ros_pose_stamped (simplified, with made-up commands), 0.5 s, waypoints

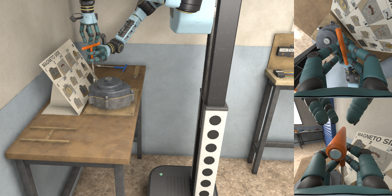R 518 -47 1091, 45 89 1, 89 -45 -1, 0, tips 18 -8 131, 19 6 131, -19 8 130, -19 -6 130. L 510 -59 1170, 0 0 -100, 73 -68 0, 23, tips 18 20 131, 19 -20 131, -19 -19 131, -19 20 131. Base. Camera 157 1165 1520, 5 -88 -47, -100 -6 0
right_pose: {position: {x: 0.5177, y: -0.0467, z: 1.0910}, orientation: {x: -0.601, y: -0.367, z: -0.604, w: 0.375}}
right_gripper: {position: 0.0000}
right_thumb: {thumb_x: 0.0185, thumb_y: -0.0075, thumb_z: 0.1305}
right_index: {index_x: 0.0186, index_y: 0.0056, index_z: 0.1307}
right_middle: {middle_x: -0.0186, middle_y: 0.0078, middle_z: 0.1304}
right_ring: {ring_x: -0.0186, ring_y: -0.0056, ring_z: 0.1302}
left_pose: {position: {x: 0.5099, y: -0.0586, z: 1.1703}, orientation: {x: 0.918, y: 0.398, z: 0.000, w: 0.001}}
left_gripper: {position: 0.0231}
left_thumb: {thumb_x: 0.0184, thumb_y: 0.0195, thumb_z: 0.1312}
left_index: {index_x: 0.0186, index_y: -0.0198, index_z: 0.1311}
left_middle: {middle_x: -0.0186, middle_y: -0.0195, middle_z: 0.1310}
left_ring: {ring_x: -0.0186, ring_y: 0.0200, ring_z: 0.1312}
base: {forward: 0.0000, left: 0.0000, turn_left: 0.000}

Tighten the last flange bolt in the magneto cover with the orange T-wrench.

right_pose: {position: {x: 0.5168, y: -0.0470, z: 1.0908}, orientation: {x: -0.602, y: -0.367, z: -0.604, w: 0.373}}
right_thumb: {thumb_x: 0.0185, thumb_y: -0.0056, thumb_z: 0.1289}
right_index: {index_x: 0.0186, index_y: 0.0018, index_z: 0.1292}
right_middle: {middle_x: -0.0186, middle_y: 0.0054, middle_z: 0.1294}
right_ring: {ring_x: -0.0186, ring_y: -0.0015, ring_z: 0.1294}
left_pose: {position: {x: 0.5118, y: -0.0565, z: 1.1483}, orientation: {x: 0.865, y: 0.502, z: 0.000, w: 0.000}}
left_gripper: {position: 0.0233}
left_thumb: {thumb_x: 0.0184, thumb_y: 0.0196, thumb_z: 0.1311}
left_index: {index_x: 0.0186, index_y: -0.0193, index_z: 0.1309}
left_middle: {middle_x: -0.0186, middle_y: -0.0196, middle_z: 0.1310}
left_ring: {ring_x: -0.0186, ring_y: 0.0193, ring_z: 0.1309}
base: {forward: 0.0004, left: -0.0001, turn_left: -0.001}
